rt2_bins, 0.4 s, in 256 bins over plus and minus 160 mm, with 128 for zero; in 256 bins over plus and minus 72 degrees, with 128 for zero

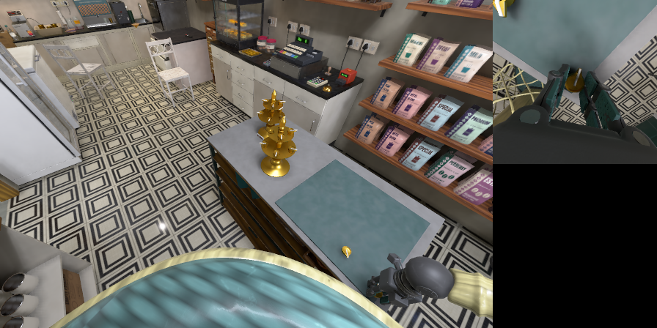R 383 -338 896, 0 0 -100, -14 -99 0, 30. Base. Camera 123 29 1642, 62 26 -74, 39 -92 0

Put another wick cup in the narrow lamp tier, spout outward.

0 146 132 149 128 128 128 199 128 128 128
